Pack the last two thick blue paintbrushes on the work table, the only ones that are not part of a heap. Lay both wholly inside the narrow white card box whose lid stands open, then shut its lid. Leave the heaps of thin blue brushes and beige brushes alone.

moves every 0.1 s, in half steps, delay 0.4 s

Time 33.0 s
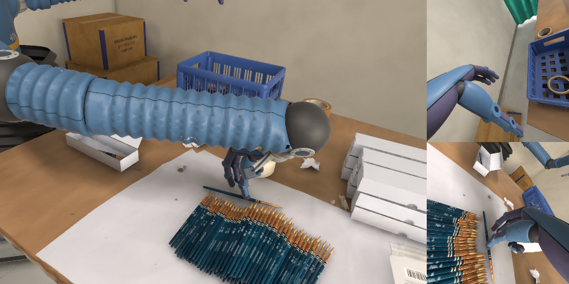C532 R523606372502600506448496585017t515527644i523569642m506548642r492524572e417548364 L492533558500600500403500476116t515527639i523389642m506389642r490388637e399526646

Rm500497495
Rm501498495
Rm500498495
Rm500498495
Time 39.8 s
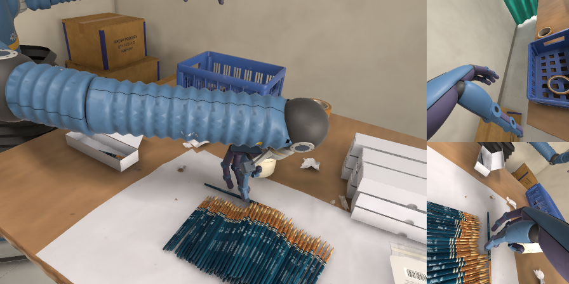C532 R522606372500600501448500585016t516520645i523569642m505532630r492524572e417548364 L492533558500600500403500476116t515527639i523389642m506389642r490388637e399526646

Rm500498495
Rm500498495
Rt499503500m500504504
Rt499507500m500510509
Rm500511509
Rm501509508
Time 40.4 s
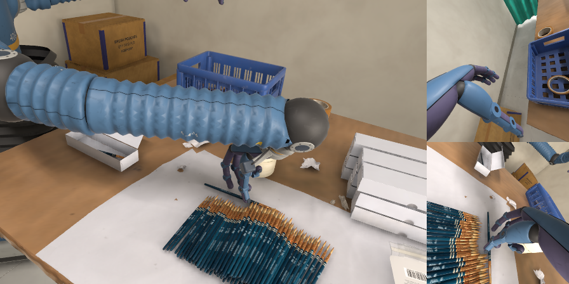C532 R522606372500600501448500585016t515519644i523569642m505530622r492524572e417548364 L492533558500600500403500476116t515527639i523389642m506389642r490388637e399526646

Rt500502500m501505506
Rm501503505
Rm500503504
Rm500504504
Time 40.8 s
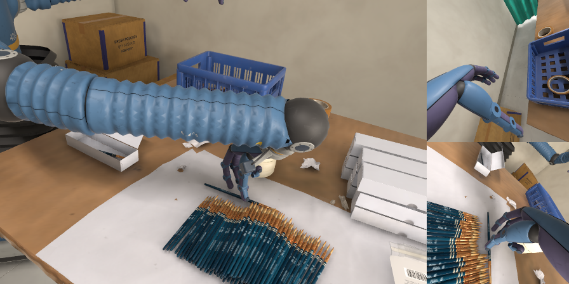C532 R522606372500600501448500585015t515525644i523569642m505540631r492524572e417548364 L492533558500600500403500476116t515527639i523389642m506389642r490388637e399526646

Rm500504504
Rm500503504
hold
hold
R496500505503512499500
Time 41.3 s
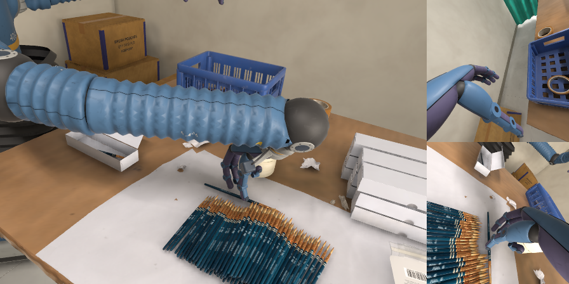C532 R522606372500600501448500585017t515526644i523569642m506547639r492524572e417548364 L492533558500600500403500476116t515527639i523389642m506389642r490388637e399526646

R493506506505522498500
R494508504501520498500
R499506504497512501500
R501502509497504501500
R500500511
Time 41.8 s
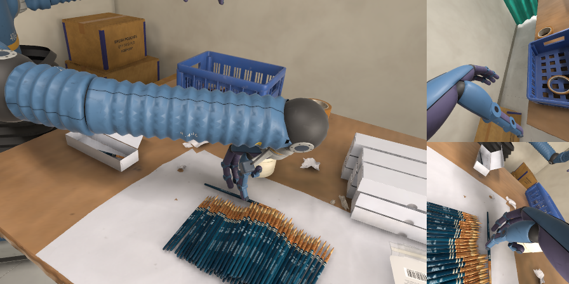C532 R522606372500600501450499587018t515526644i523569642m506549642r492524572e416549363 L492533558500600500403500476116t515527639i523389642m506389642r490388637e399526646

R502498511498500499500
R502496511
R502496511t500501500
R500496511t500502500
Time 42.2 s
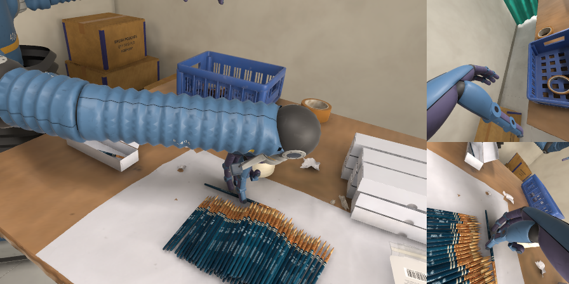C532 R522609373500600501459499591018t515526645i523569642m506549642r492524572e414550361 L492533558500600500403500476116t515527639i523389642m506389642r490388637e399526646

Rt500503500
R497496501t500504500
R496498499
hold
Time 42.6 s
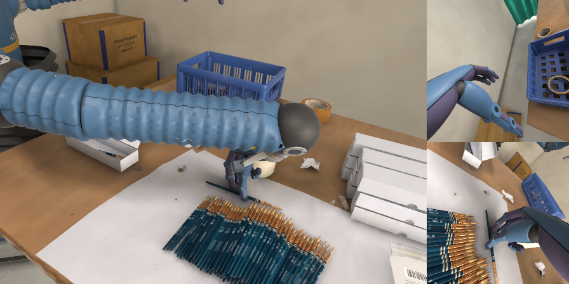C532 R523609375500600500459500591018t515526644i523569642m506549642r492524572e415550362 L492533558500600500403500476116t515527639i523389642m506389642r490388637e399526646

R497498501t500501500
R497498501t501500500
Rt501499500
Rt501498500
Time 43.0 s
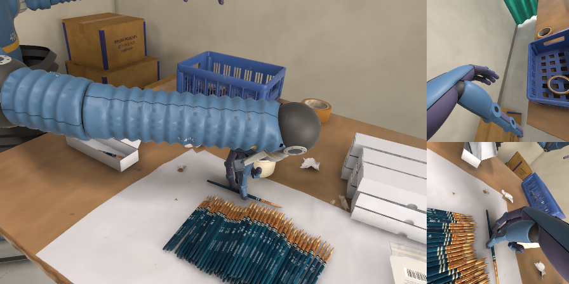C532 R523609376500600500459500591016t515529644i523569642m506549642r492524572e415550362 L492533558500600500403500476116t515527639i523389642m506389642r490388637e399526646

Rt505506499
Rt507510499
Rt508509499
Rt505506499i500499500
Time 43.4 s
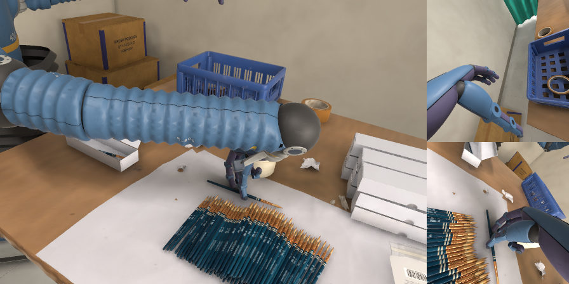C532 R523609376500600500459500591016t515528644i523569642m506549642r492524572e415550362 L492533558500600500403500476116t515527639i523389642m506389642r490388637e399526646

Rt501504499
Rt497505499
Rt493506499
Rt490507498
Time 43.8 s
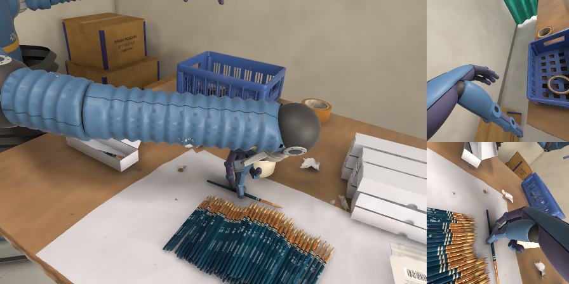C532 R523609376500600500459500591008t521536644i523569642m506549642r492524572e415550362 L492534558500600500403500476116t515527639i523389642m506389642r490388637e399526645

Rt490508498i500499500
hold
Rt503505500m500497499
Rt507504500m501494497
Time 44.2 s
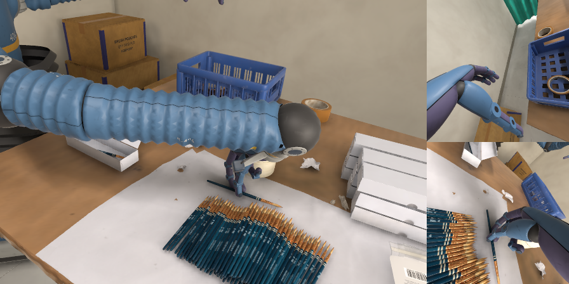C532 R523609376500600500459500591003t521542643i523569642m506549642r492524572e415550362 L492533558500600500403500476116t515527639i523389642m506389642r490388637e399526645

Rt509503499i500497499m501491495
Rt507503499m500490494
R496494501t501503499m499490494
R496488501t494504499i501500500m498493496
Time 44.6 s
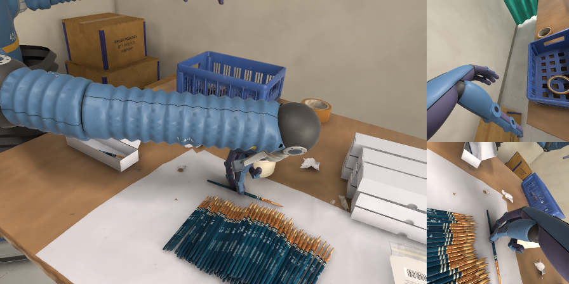C532 R523609376500600500459500591002t517544642i523570642m506552644r492524572e415550362 L492533558500600500403500476116t515527639i523389642m506389642r490388637e399526645

R497480501t491505499i500502501m499506504
R497474501t490505499i500503501m500510506
R497478503t498502500i500502501m501507504
Rt502500500
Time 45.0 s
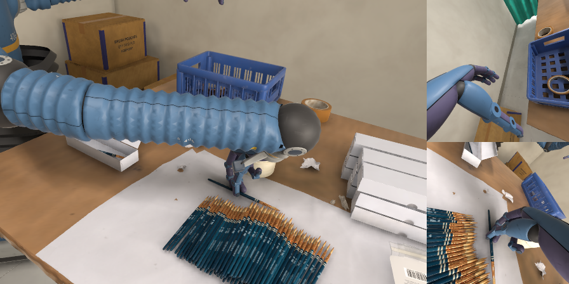C532 R523609376500600500459500591000t527544642i523568642m506544639r492524572e415550362 L492534558500600500403500476116t515527639i523389642m506389642r490388637e399526645

Ri500499500
hold
Rt498492501m499495495
Rt496480503m499487492
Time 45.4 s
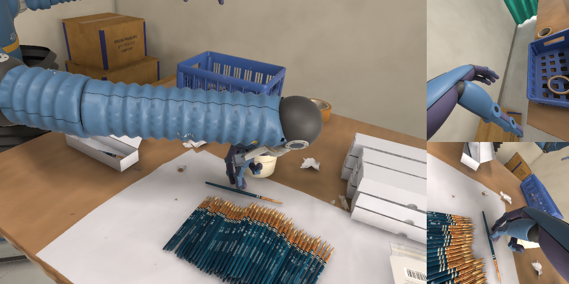C532 R523606376500600500459500591000t517551641i523570643m506549642r492524572e414549362 L492533558500600500403500476116t515527639i523389642m506389642r490388637e399526646

Rt496480503m499487492
Rt497481502m500489492
Rt497484501m500494494
Rm500497495
Rm501498496
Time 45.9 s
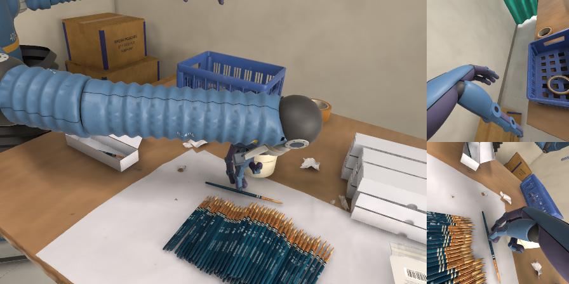C532 R523606376500600500459500591000t519543642i523569643m505543638r492524572e414549362 L492533558500600500403500476116t515527639i523389642m506389642r490388637e399526646

Rm500498496
Rm500498496
Rm500498496
Rm500499496
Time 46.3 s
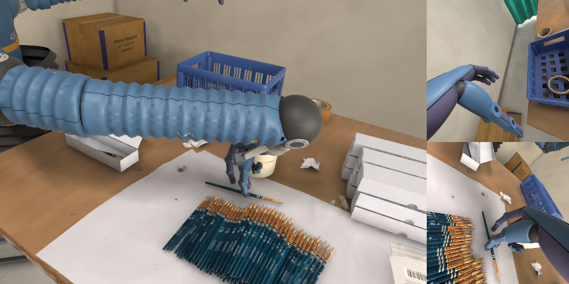C532 R523606376500600500459500591014t516522645i523569643m505532629r492524572e414549362 L492533558500600500403500476116t515527639i523389642m506389642r490388637e399526646

Rm500499496
Rm500498496
Rt501502500m500504504
Rt501507500m500511509
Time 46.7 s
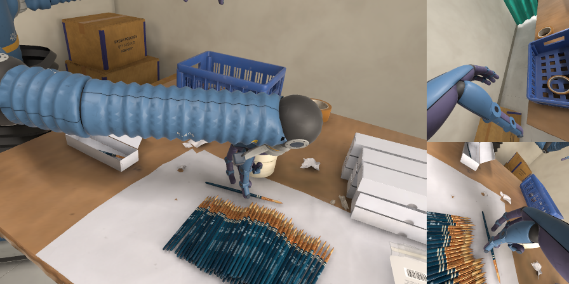C532 R523606376500600500459500591016t515519645i523569643m505531625r492524572e414549362 L492533558500600500403500476116t515527639i523389642m506389642r490388637e399526646

hold
Rm500508507
Rm500504505
Rm501503504
Rm501503504
Rm500502504
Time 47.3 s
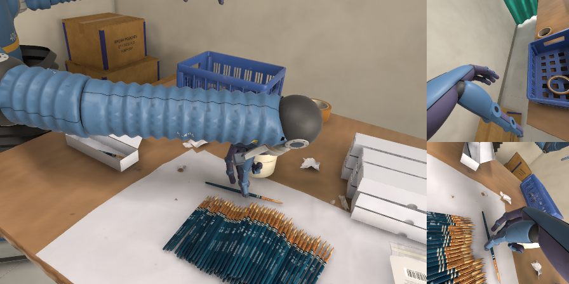C532 R523606376500600500459500591015t516524645i523569643m505540631r492524572e414549362 L492533558500600500403500476116t515527639i523389642m506389642r490388637e399526646

hold
hold
R500498506497492508500
R503502510495482513500
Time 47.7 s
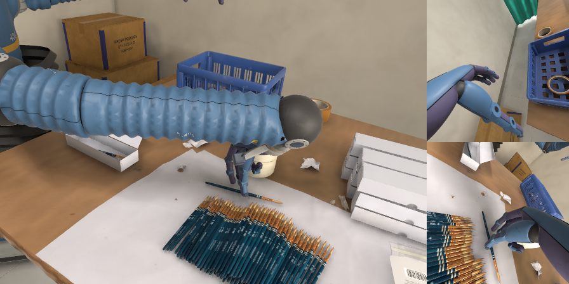C532 R523606376500600500459500591016t516526645i523569643m506545637r492524572e414549362 L492533558500600500403500476116t515527639i523389642m506389642r490388637e399526646

R505504515493482514500
R505504510493486514500
R502504507494492511500
R499504504495498509500
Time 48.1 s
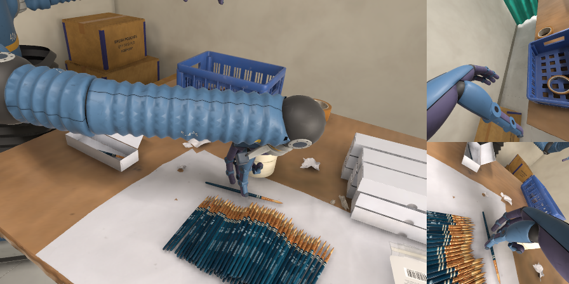C532 R523606376497600499455500589017t516526645i523569643m505546640r492524572e416549363 L492533558500600500403500476116t515527639i523389642m506389642r490388637e399526646

R497502501492500505500
R497500503488498504500
R497500503490498503500
R497500503t500501500
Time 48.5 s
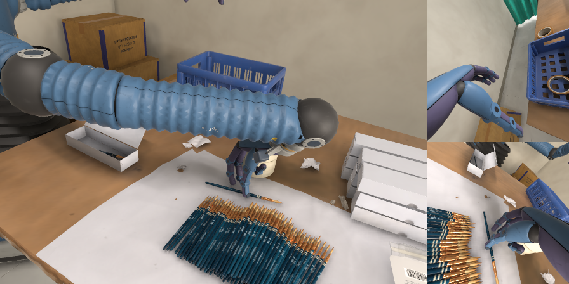C532 R524608377488599494448499585017t516526645i523569643m505546640r492524572e424550373 L492534558500600500403500476116t515527639i523389642m506389642r490388637e400526645

Rt501503500
Rt501504500
Rt501505499i500500499
Rt501505499
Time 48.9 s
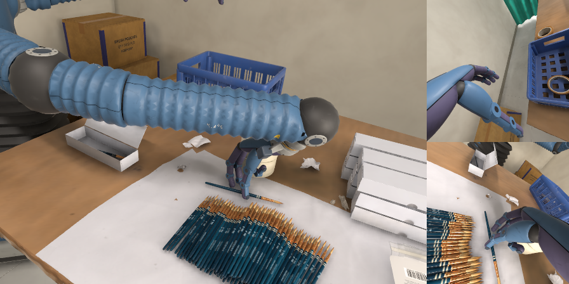C532 R524609377485598488447502585017t516526645i523569643m505546640r492524572e426550376 L492533558500600500403500476116t515527639i523389642m506389642r490388637e399526646

Rt500511499
Rt499513498m501501500
Rt498513498
Rt496511498i500500501
Rt494506499m501497499
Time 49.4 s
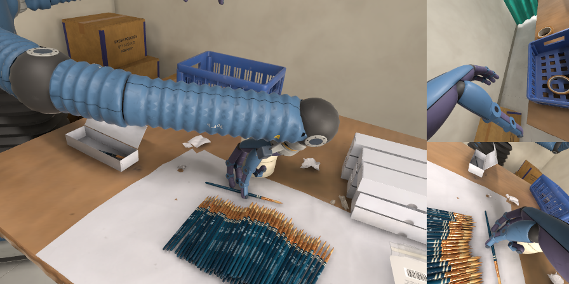C532 R524610377485598488447503585012t517530644i523569642m505546640r492524572e427550376 L492533558500600500403500476116t515527639i523389642m506389642r490388637e399526645

Rt493501499m500494497
Rt492497500m499491497
hold
hold
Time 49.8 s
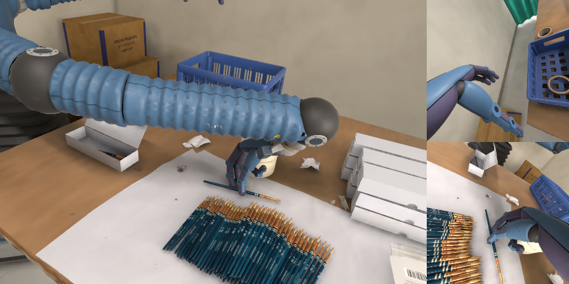C532 R524609377485598488447503585006t518539643i523569642m506549641r492524572e427550376 L492533558500600500403500476116t515527639i523389642m506389642r490388637e399526645

hold
hold
R497496501
R497492503
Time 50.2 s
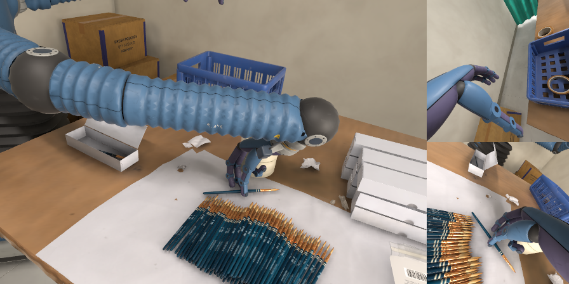C532 R524609377485598488447503585010t513533644i523569643m506548641r492524572e427550376 L492533558500600500403500476116t515527639i523389642m506389642r490388637e399526645

R499486504t506503500m500499499
R498480506t510505500m500499498
R497476508t513507500m500498497
R497478508t510507499m500497496
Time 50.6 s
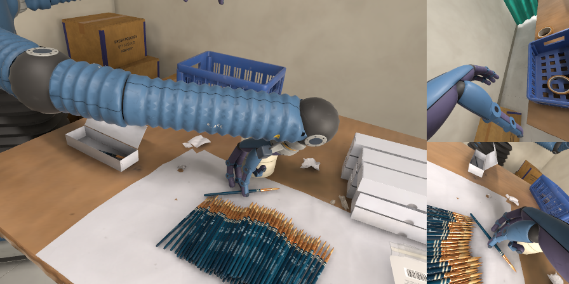C532 R524609377485598488447502585011t512532644i523569643m506547641r492524572e427550376 L492533558500600500403500476116t515527639i523389642m506389642r490388637e399526645

Rt503505499
R497492501t494498500m500500501
Rt491495501m500501503
hold
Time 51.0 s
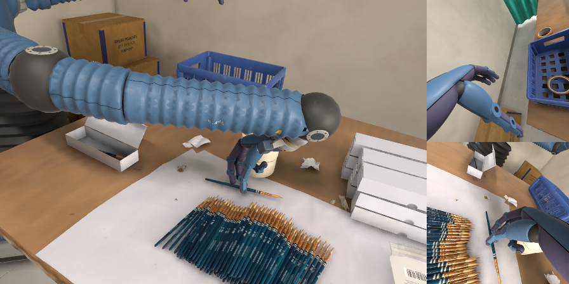C532 R524607378485598488447503585007t521535644i523569643m506547639r492524572e426549376 L492533558500600500403500476116t515527639i523389642m506389642r490388637e399526645

Rm500501501
Rt497496500m500496496
Rt498484501m499488492
Rm499488492
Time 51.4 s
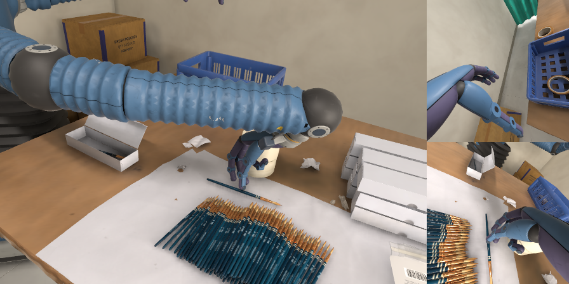C532 R524605378485598488447502585005t520537644i523569643m506545639r492524572e427548376 L492534558500600500403500476116t515527639i523389642m506389642r490388637e399526645

Rt499489500m500491492
Rm501496495
Rm501497495
Rm500498495
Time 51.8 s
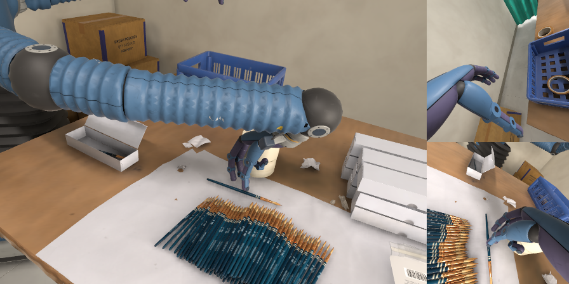C532 R524605378485598488447502585010t516530644i523569643m505541636r492524572e427548376 L492533558500600500403500476116t515527639i523389642m506389642r490388637e399526645

Rm500498495
Rm500498495
Rm500497495
Rm500497495
